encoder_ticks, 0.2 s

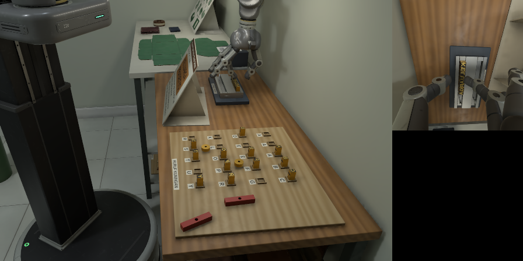R joints -70 68 -34 76 27 60 157, 477 484 919, -4 -2 -100, -85 -52 4, 27, tips 0 -26 176, 30 115 165, 0 24 178, -30 113 166. Torso joints 934. Base. Camera 842 -622 1372, -38 76 -53, 89 45 0
1255,2822,1662,2918,2355,2729,3830,27,0,-26,176,30,115,165,0,24,178,-30,113,166,934,0,0,2048

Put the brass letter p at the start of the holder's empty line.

1307,2810,1668,2940,2359,2709,3770,28,0,-26,176,30,124,157,0,25,178,-30,124,157,934,0,0,2048
